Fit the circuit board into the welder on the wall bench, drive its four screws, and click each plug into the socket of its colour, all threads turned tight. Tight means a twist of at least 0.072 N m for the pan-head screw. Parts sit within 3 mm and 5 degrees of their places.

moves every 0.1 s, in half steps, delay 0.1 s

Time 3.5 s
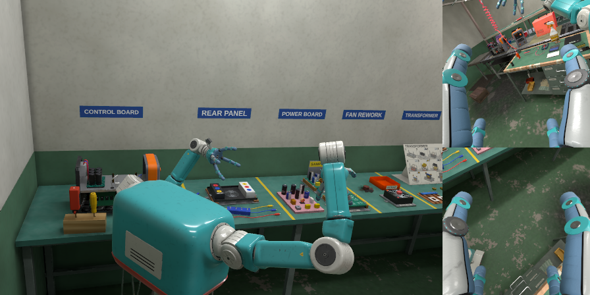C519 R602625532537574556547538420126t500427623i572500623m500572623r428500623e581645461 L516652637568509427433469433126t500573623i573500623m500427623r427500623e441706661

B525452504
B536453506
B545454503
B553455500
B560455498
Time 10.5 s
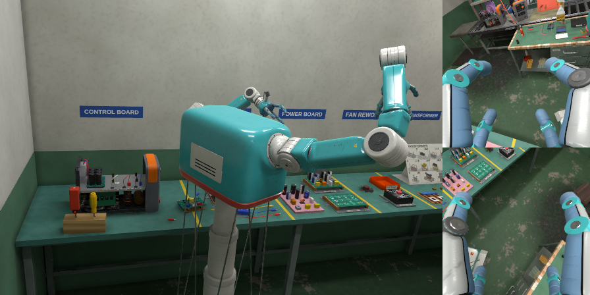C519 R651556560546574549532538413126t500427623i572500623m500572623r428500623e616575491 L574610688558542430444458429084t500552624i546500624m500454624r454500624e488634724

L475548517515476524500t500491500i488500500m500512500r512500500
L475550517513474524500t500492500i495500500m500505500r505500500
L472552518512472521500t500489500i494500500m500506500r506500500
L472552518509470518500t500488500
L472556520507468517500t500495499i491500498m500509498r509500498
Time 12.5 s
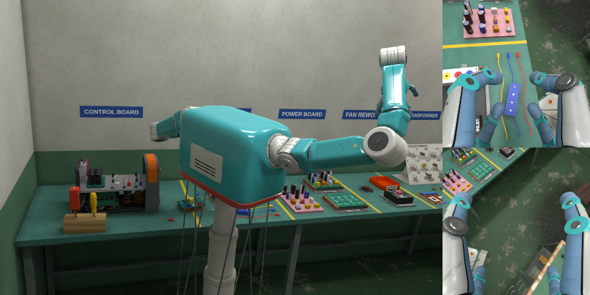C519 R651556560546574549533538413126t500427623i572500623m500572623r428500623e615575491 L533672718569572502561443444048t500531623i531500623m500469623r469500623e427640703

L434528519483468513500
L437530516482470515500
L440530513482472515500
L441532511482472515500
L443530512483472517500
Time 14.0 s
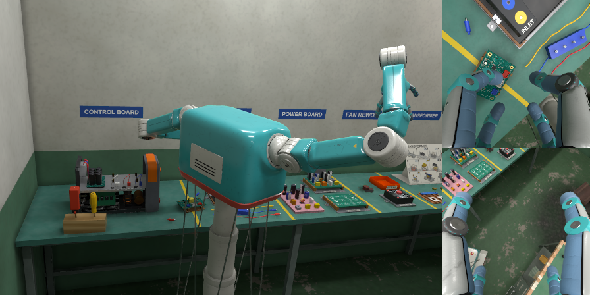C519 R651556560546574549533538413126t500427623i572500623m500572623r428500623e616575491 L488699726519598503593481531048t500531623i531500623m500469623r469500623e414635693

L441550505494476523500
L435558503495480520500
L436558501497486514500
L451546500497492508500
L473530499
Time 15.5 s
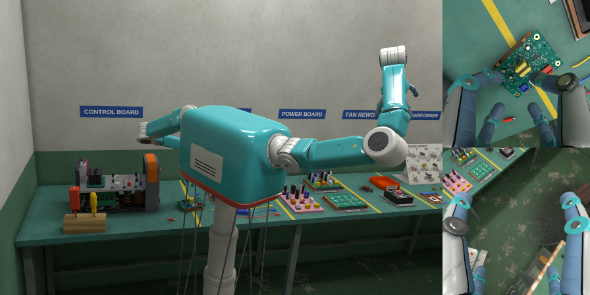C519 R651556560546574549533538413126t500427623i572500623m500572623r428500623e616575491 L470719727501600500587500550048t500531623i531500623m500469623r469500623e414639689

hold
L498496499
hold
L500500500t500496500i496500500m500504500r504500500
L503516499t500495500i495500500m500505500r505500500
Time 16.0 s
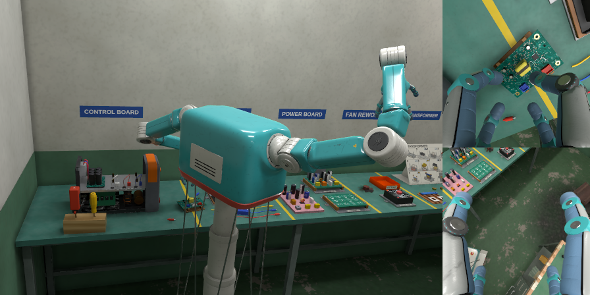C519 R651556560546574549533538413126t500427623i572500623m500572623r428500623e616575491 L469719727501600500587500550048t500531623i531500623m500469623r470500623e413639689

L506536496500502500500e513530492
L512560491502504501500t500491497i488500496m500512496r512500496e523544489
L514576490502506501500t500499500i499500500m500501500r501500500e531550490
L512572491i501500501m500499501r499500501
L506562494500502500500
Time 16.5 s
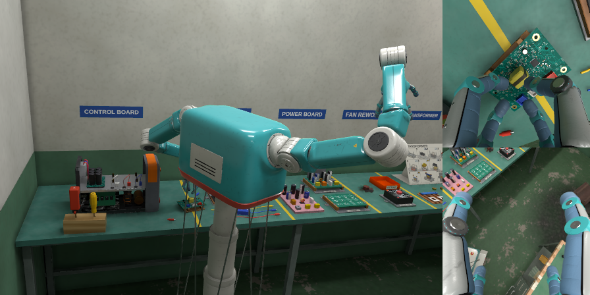C519 R651556560546574549533538413126t500427623i572500623m500572623r428500623e616575491 L472733726500600500588500547032t500523622i522500622m500478622r478500622e418647687

L503546497
L500534500
L498518499
hold
L500498500
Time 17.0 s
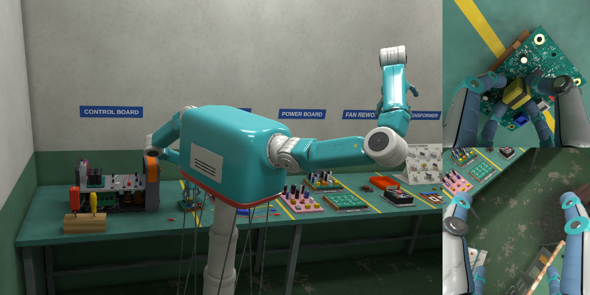C519 R651556560546574549533538413126t500427623i572500623m500572623r428500623e616575491 L473743725500600500589500546036t500525623i525500623m500475623r475500623e423654686

hold
Lt500496500i496500500m500504500r504500500
Lt500495500i495500500m500505500r505500500
Lt500495500i495500500m500505500r505500500
Lt500495500i495500500m500505500r505500500
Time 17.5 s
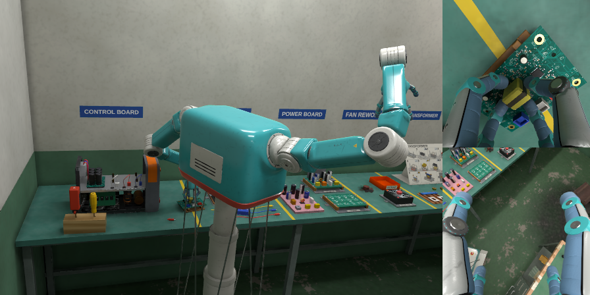C519 R651556560546574549533538413126t500427623i572500623m500572623r428500623e616575491 L473743725500600500589500547029t500521623i522500623m500478623r478500623e423654686

Lt500495500i495500500m500505500r505500500
Lt500499500i495500500m500501500r505500500
Li494500500r506500500
Lt500501499i494500499r501500499
Lt500491497i490500495m500513495r511500495
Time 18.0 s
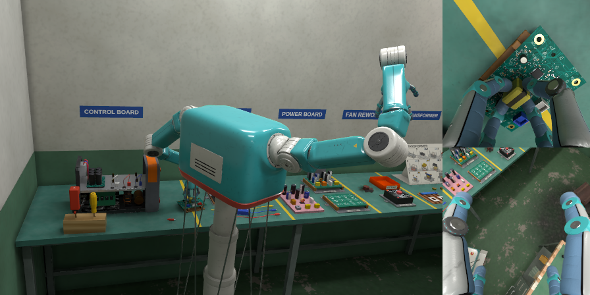C519 R651556560546574549533538413126t500427623i572500623m500572623r428500623e616575491 L473743725500600500589500547026t500519624i516500624m500480624r483500624e423654686

Lt500478488i473500481m500531481r529500480
Lt500473484i466500473m500536474r535500473
Lt500475484i467500474
hold
Li468500475
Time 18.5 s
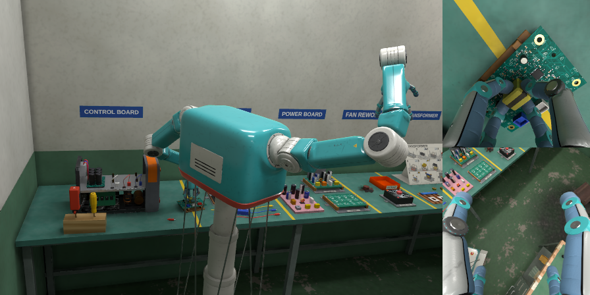C519 R651556560546574549533538413126t500427623i572500623m500572623r428500623e616575491 L473743725500600500589500547021t500517623i514500623m500482623r485500623e423654686

hold
hold
hold
hold
L500476500
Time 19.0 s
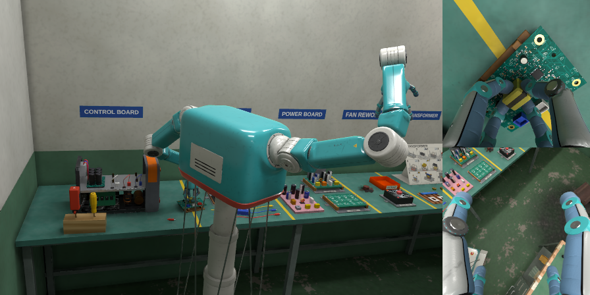C519 R651556560546574549533538413126t500427623i572500623m500572623r428500623e616575492 L473743725500600500589500547021t500517623i514500623m500482623r485500623e423654686

L500452500
L493428502
L486410504500502500500t500474482i466500473m500537472r535500472
L479396505t500471479i463500468m500540467r538500467e459438507
L477390505500502500500t500469476i461500463m500542462r541500462
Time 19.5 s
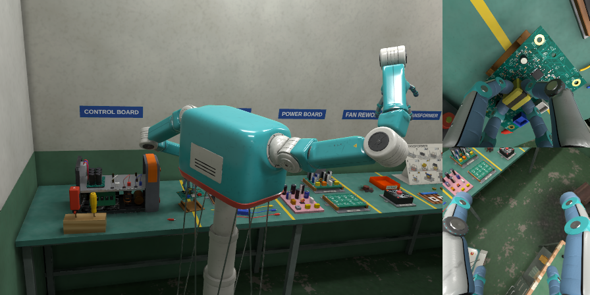C519 R651556560546574549533538413126t500427623i572500623m500572623r428500623e616575492 L471726726500600501589500546021t500517623i514500623m500482623r485500623e417645688

L473390503500504500500t500468474i460500460m500543459r542500459
L471390505498506499500t500468475
L467392503497506501500r541500460
L463394502499504502500e466428482
L455396501500504500500e469442468
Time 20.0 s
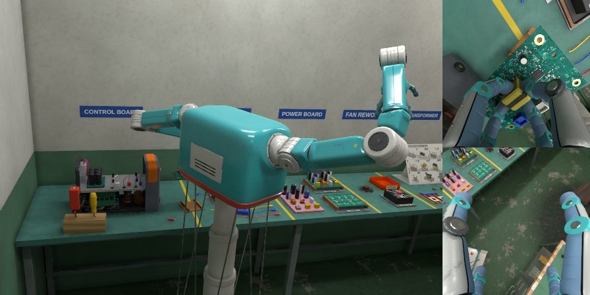C519 R651556560546574549533538413126t500427623i572500623m500572623r428500623e616575492 L463697727500600500591500542021t500516622i513500622m500482623r485500623e406623688

L449398501500506500500e468466453
L441404500500506500500e471508437
L430414499500504500500e478536431
L415428495500504500500e483530433
L403444491499504502500e481504434
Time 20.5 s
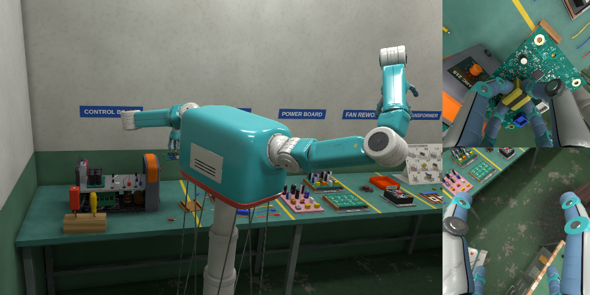C519 R651556560546574549533538413126t500427623i572500623m500572623r428500623e616575492 L446672726500600501593499538021t500516622i513500622m500482623r485500623e398619674

L396462489499504502500e485506435
L392480487500506500500e492518438
L388492486500506500500i460499462e492510438
L389498484499506502500e493498447
L390500480499506502500e501514456
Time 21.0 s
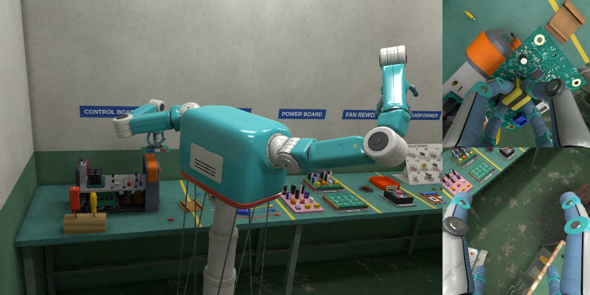C519 R651556560546574549533538413126t500427623i572500623m500572623r428500623e616575491 L417665723500600501594499533021t500516622i513500622m500482623r485500623e395622656

L393504479e503516461
L393510479500504500500e499500466
L393516477499506502500e502508475
L402534478499506502500e509530486
L413556482500504500500e509530493
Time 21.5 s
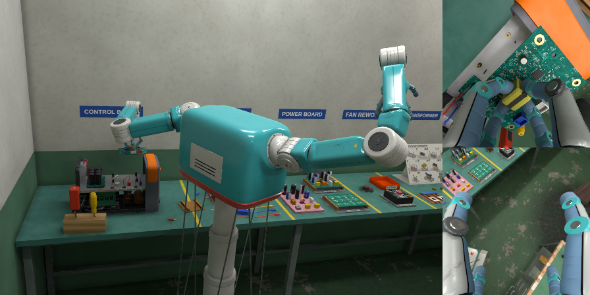C519 R651556560546574549533538413126t500427623i572500623m500572623r428500623e616575492 L388669717500600500596500529021t500516622i513500622m500482623r485500623e395624646

R500498500 L430576488500504500500e509526499
L448586490e511530504
L468576495e513530507
L482556498
L492532499
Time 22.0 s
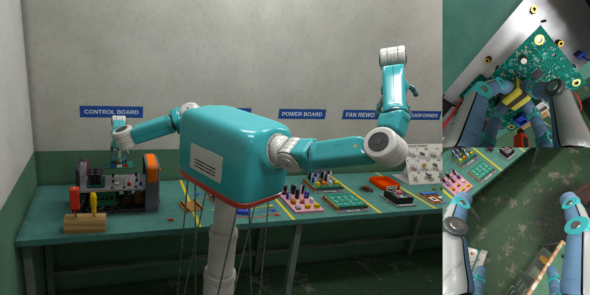C519 R650556559546574549533538413126t500427623i572500623m500572623r428500623e616575492 L373689714501600500596499527021t500516622i513500622m500482623r485500623e398633646

L496516499
L498504499
hold
Lt500468474i461499462m500543458r541499460
hold
L503498503i461499462r541499460
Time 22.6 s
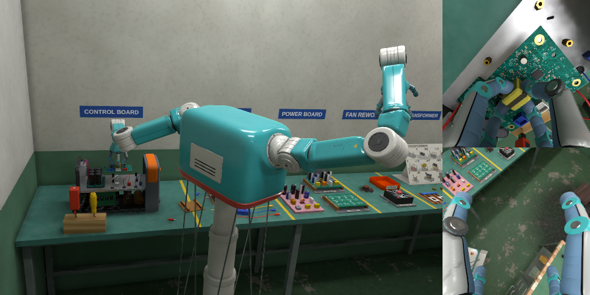C519 R651556559546574549533538413126t500427623i572500623m500572623r428500623e616575492 L372693714500600500596500527021t500516622i513500622m500482623r485500623e399634646

L511506512i461499462r541499460
L521516524i461499462r541499460
L530530534i461499462r541499460
L533540539499500502500i461499462r541499460
L524538528i461499462r541499460
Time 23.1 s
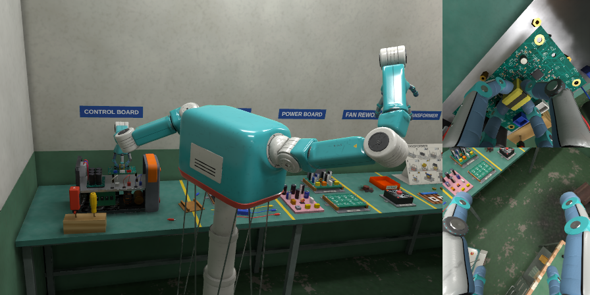C519 R651556559546574549533538413126t500427623i572500623m500572623r428500623e616575492 L377698720500600500596500527021t500516622i513500622m500482623r485500623e400637650

L511528512i461499463r541499460
L502522501i461499463r541499460e508516507
L500518500i461499463r541499460e509516505
L500514500i461498463r541499460
L500508500i461498463r541499460
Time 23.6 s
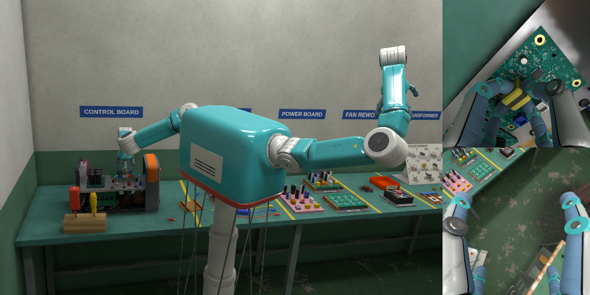C519 R651556559546574549533538413126t500427623i572500623m500572623r428500623e616575492 L379706722500600500596500527021t500516622i513500622m500482623r485500623e403641654

L500504500i461498463r541499460
Li461498463r541498460
Li461498463r541498460
Li461498463r541498460
L500498500i461498463r541498460
Li461498463r541498460
Li461498463r541498460
Li461498463r541498460
Lt500472479i464498470m500540466r538498468
Lt500487493i482499490m500520489r519499490
Lt500501500i500500501m500500501r500500501
Lt500502500i502500500m500498500r499500500
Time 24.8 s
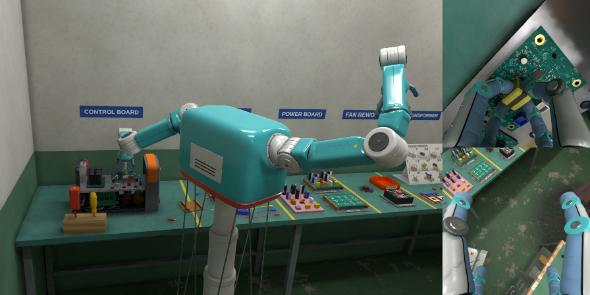C519 R651556559546574549533538413126t500427623i572500623m500572623r428500623e616575492 L379706722499600500596500527022t500517622i514500623m500482623r485500623e403642654

Lt500502500i502500500m500498500r498500500
Lt500503500i503500499m500497499r497500499
Lt500506500i509500499m500495499r492500499
Li508500500
Lt500502500m500498500r495500500
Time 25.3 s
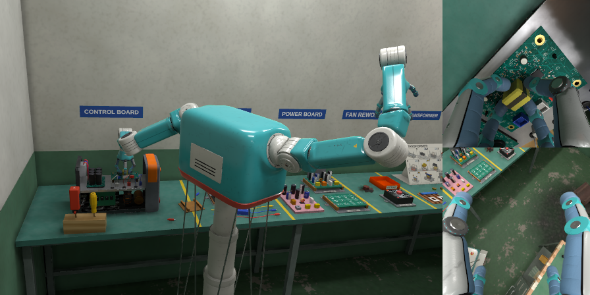C519 R651556559546574549533538413126t500427623i572500623m500572623r428500623e616575492 L380707722499600500596500527033t500523623i521500622m500477623r479500623e403642654

hold
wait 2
Lt500501500
L500484500
L500468500
L508446501
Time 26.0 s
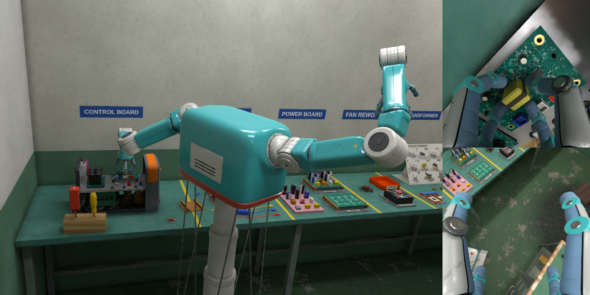C519 R651556559546574549533538413126t500427623i572500623m500572623r428500623e616575492 L380706722500600500596500527036t500525623i524500623m500475623r476500623e403641654

L519430500503500499500
L534416501508500501500e488480473
L548410502515500501500e493488466
L565414502522500499500e498496457
L577424504529500497500e505506455
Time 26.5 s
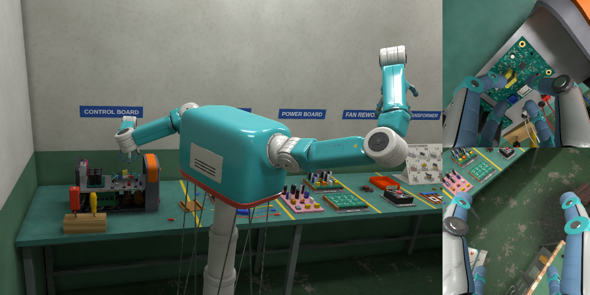C519 R651556559546574549533538413126t500427623i572500623m500572623r428500623e616575492 L386687723499600506596499527036t500525623i524500623m500475623r476500623e400636648

L587442505532500494500e513524456
L597460509535498491500
L603478509534498487500
L606492508532498482500
L607508508527498478500
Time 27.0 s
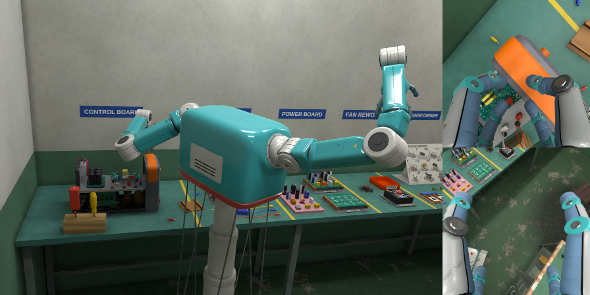C519 R651556559546574549533538413126t500427623i572500623m500572623r428500623e616575492 L411673725504593535596486526036t500525623i524500623m500475623r476500623e404643637

L606518508521498476500e557566482
L604528505518498474500e563566484
L602534504512500472500e563560484
L599540501506500470500e561554490
L598544499501500473500e560548493
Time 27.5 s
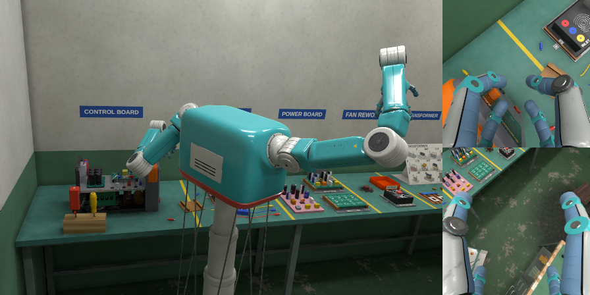C519 R651556559546574549533538413126t500427623i572500623m500572623r428500623e616575492 L440678727523582553589460523036t500525623i524500623m500475623r476500623e419660632

L597548496494502475500e558542499
L597546496490504475500
L596548493484502479500
L594550491479502482500
L594550491475502487500
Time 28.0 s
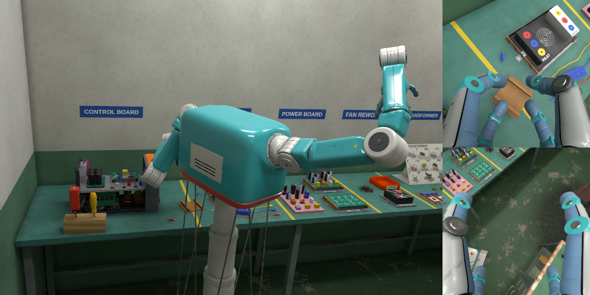C519 R651556559546574549533538413126t500427623i572500623m500572623r428500623e616575492 L467691726542577547577442525036t500525623i524500623m500475623r476500623e434671632

L594548491473502493500
L594546491471502498500e556530541
L595548489469500504500
L597548490471500511500
L597546490471498515500
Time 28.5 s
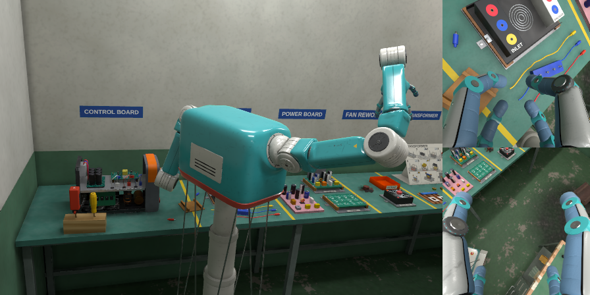C519 R651556559546574549533538413126t500427623i572500623m500572623r428500623e616575492 L493705723547584526574446539036t500525623i524500623m500475623r476500623e448679642

L597546490474496520500e553514561
L598546488476496526500e535504574
L596546487480496531500e531498587
L596546485484496533500e542492591
L595548485489496532500e554488587
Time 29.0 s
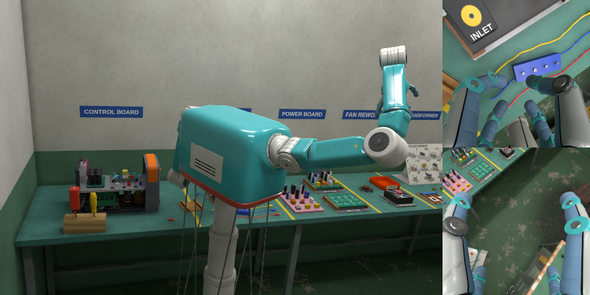C519 R651556559546574549533538413126t500427623i572500623m500572623r428500623e616575492 L520719720528596505582473551036t500525623i524500623m500475623r476500623e461681661

L597548483494496530500e568482583
L593548482498498525500e573478575
L590546481500498519500e575476563
L572538483500498511500e565478544
L553526487501500504500e547482529
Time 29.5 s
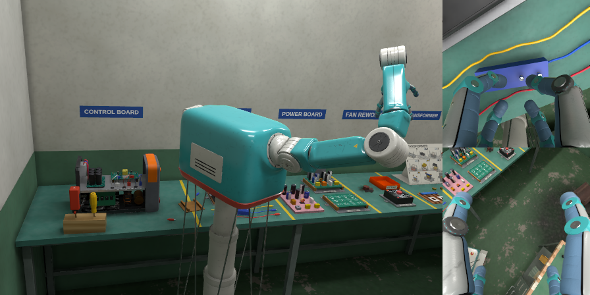C519 R651556560546574549533538413126t500427623i572500623m500572623r428500623e616575492 L545733716502600500584498555036t500525623i524500623m500475623r476500623e479676683

L532514492e528488518
L517506495e513492511
L505502498e504496506
hold
hold
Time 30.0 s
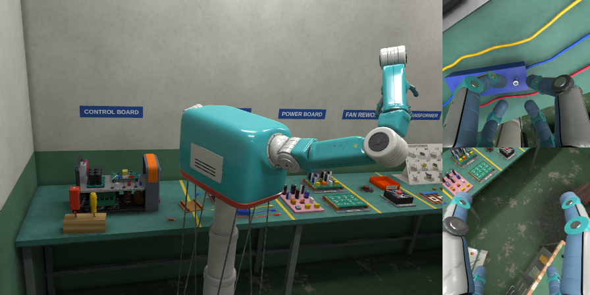C519 R651556560546574549533538413126t500427623i572500623m500572623r428500623e616575492 L554737714500600500584500555036t500525623i524500623m500475623r476500623e487673688

L499510497t500498500i498500500m500502500r502500500e498496506
L498524495t500496500i496500500m500504500r504500500e500492513
L497528497i496500500m500504500e501492515
L498526499t500496500i495500500m500505500r504500500e501492515
L498520499t500496500i495500500m500505500r504500500e504494512
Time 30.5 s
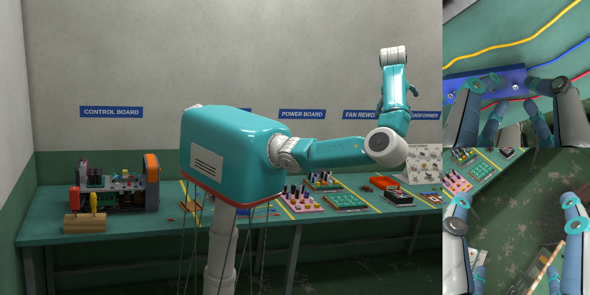C519 R651556560546574549533538413126t500427623i572500623m500572623r428500623e616575492 L553742713500600500584500555030t500522623i522500623m500478623r478500623e487672690

L498514499t500496500r504500500e504494508
L498508499t500492497i488500495m500512495r512500495e502496505
Lt500499500i499500500m500501500r502500500
Lt500492496i488500494m500512494r512500494
Lt500503502i503500502m500497502r496500502
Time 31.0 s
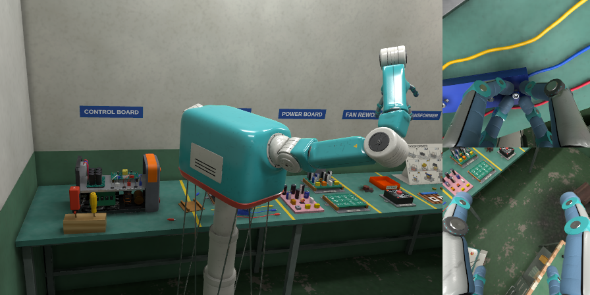C519 R651556560546574549533538413126t500427623i572500623m500572623r428500623e616575492 L553746713500600500584500555013t500514621i512500621m500487621r487500621e487670692

Lt500503502i505500502m500495502
Li508500504r493500504
Li504500502r497500502e500496506
L500500500
Li501500500
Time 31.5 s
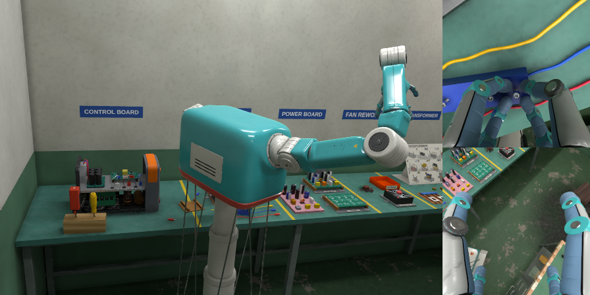C519 R651556559546574549533538413126t500427623i572500623m500572623r428500623e616575492 L553745713500600500584500555019t500516623i516500623m500484623r484500623e487670693

hold
Lr498500500
hold
Lt500496500i496500500m500504500r504500500
L498498499r504500500e499496508
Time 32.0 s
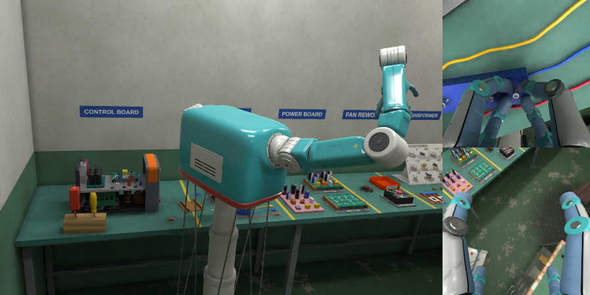C519 R651556559546574549533538413126t500427623i572500623m500572623r428500623e616575492 L553746713500600500584500555019t500516623i516500623m500483623r484500623e487670693

Lt500496500i495500500m500504500e499496510
Lt500496500i495500500m500504500r504500500
Lt500496500i495500500m500504500r504500500
Lt500496500i499500500m500504500r504500500
Lt500496500i501500500m500505500r505500500
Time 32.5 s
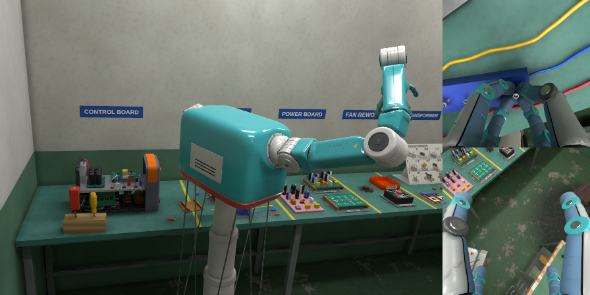C519 R651556560546574549533538413126t500427623i572500623m500572623r428500623e616575492 L553745713500600500584500555007t500510623i511500623m500489623r489500623e487669694

Lt500499499i498500499m500501499r501500499
L501500498t500497498i493500497m500506497r505500497
Li493500497r504500497
Li495500498m500505497
L498490499t500498499i497500499m500504498r503500499
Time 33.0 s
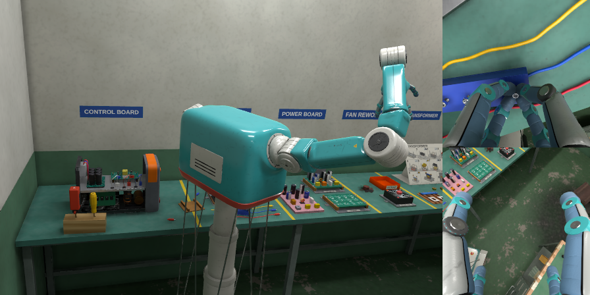C519 R651556560546574549533538413126t500427623i572500623m500572623r428500623e616575492 L553745713500600500584500555005t500509623i510500623m500490623r491500623e487669694

L496474499m500503498r502500499
L485458501t500499500i499500500m500501500r501500500
L467446503
L445438506t500499499m500502499
L428434506i498500499
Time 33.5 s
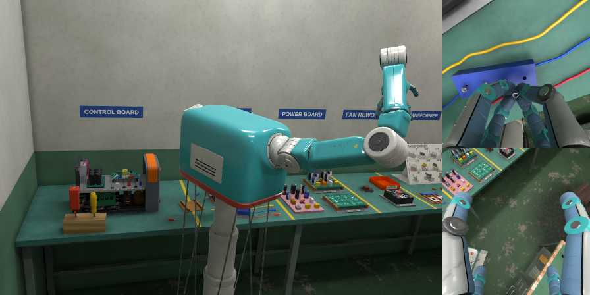C519 R651556560546574549533538413126t500427623i572500623m500572623r428500623e616575492 L548736714500600500584500555006t500509623i510500624m500489623r490500623e481668697

L415432506
L411434507
L409438506e409476504
L409442506498498499500
L407444505498496499500m499502499
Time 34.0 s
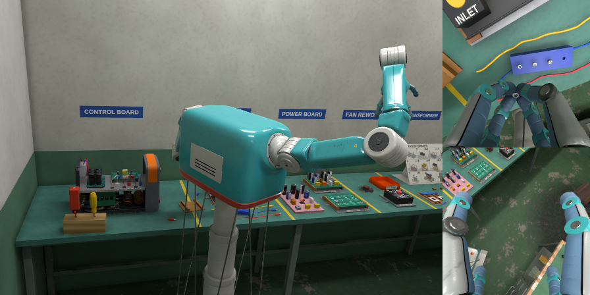C519 R651556560546574549533538413126t500427623i572500623m500572623r428500623e616575492 L525719715500600500584500555006t500509623i510500623m500490623r490500623e456663700

L405446505499494502500m499501500
L405446505499490502500m499501500r502500499
L406448503500488500500m499502499
L404450502500488500500m499502499
L401450503500488500500m499502499e414442468
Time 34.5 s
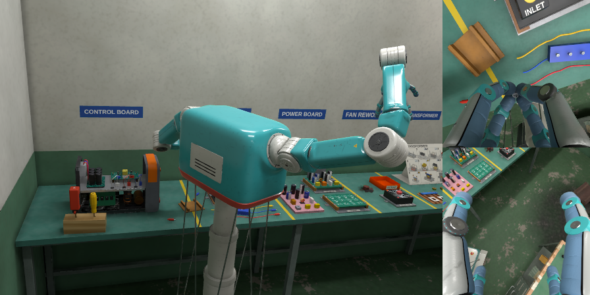C519 R651556560546574549533538413126t500427623i572500623m500572623r428500623e616575492 L499705716500600500579500561006t500509623i510500623m500489623r490500623e431651698

L401452503500486500500m499502499
L402452501500486500500m499502499
L403452500499488502500m499502499
L403454500499488502500m499502499
L401454499500486500500m499502499
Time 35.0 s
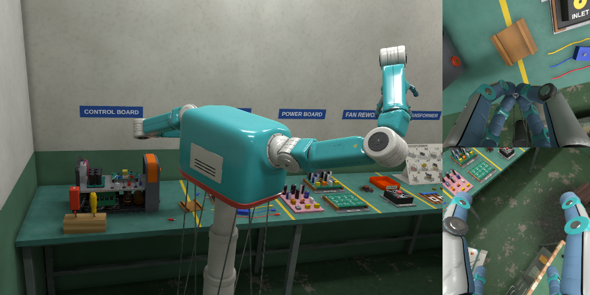C519 R651556559546574549533538413126t500427623i572500623m500572623r428500623e616575492 L473692716500600500571500570006t500509623i510500623m500489623r490500623e409633687

L399456498500486500500m499502499e449460416
L397456498500486500500m499502499e462484408
L399456498499486502500m499502499e476516405
L399460496499488502500m499502499e486520412
L396464493499488502500m499502500e494516421
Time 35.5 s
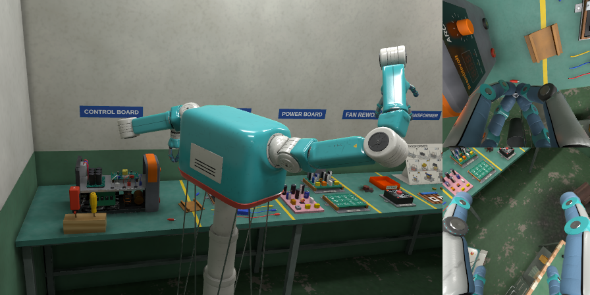C519 R651556559546574549533538413126t500427623i572500623m500572623r428500623e616575492 L445680716501600500561500579006t500509623i510500623m500489623r490500623e398626664

L396468493499486502500m499502500e497512431
L395472491500486500500m499502499e495494441
L395482491500488500500m499502499e499500449
L393494492499488502500m499502499e506516458
L395510491499486502500m499502499
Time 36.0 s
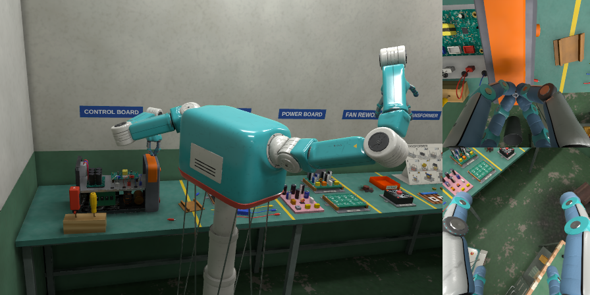C519 R651556559546574549533538413126t500427623i572500623m500572623r428500623e616575492 L417674713501600500552500586006t500509623i510500623m500489623r490500623e396628645

L398524489500486500500m499502499
L400536490500488500500m499502499e509520480
L406548490499488502500m499502499e516538491
L413558488499488502500m499502499e514532496
L416564485499488502500m499502499e510522501
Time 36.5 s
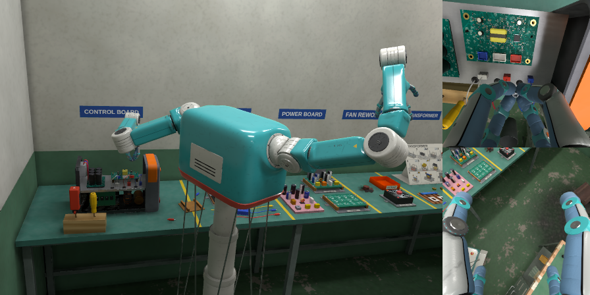C519 R651556559546574549533538413126t500427623i572500623m500572623r428500623e616575492 L390684710501600499541500591006t500509623i510500623m500489623r490500623e399633639

L421568485500490500500m499502499
L429570484502492501500m499502499
L440562485m499502499
L458548487499498502500m499502499
L475530493m499502499
